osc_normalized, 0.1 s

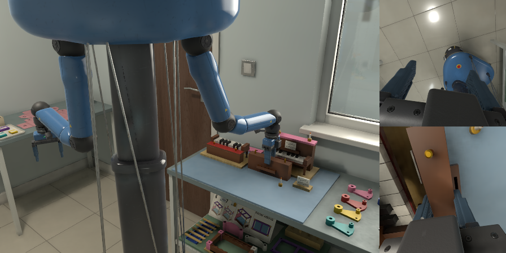R 314 -604 814, 0 0 -100, -71 71 0, 40. L 310 440 899, 0 0 -100, 30 -95 0, 94. Base. Camera -1088 -81 1563, 93 -8 -37, -9 -100 -1

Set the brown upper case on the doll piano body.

[0.000, 0.001, 0.023, 0.000, 0.000, 0.000, 0.36, 0.000, 0.000, 0.000, 0.000, 0.000, 0.000, -1.00, 0.000, 0.000, 0.000]
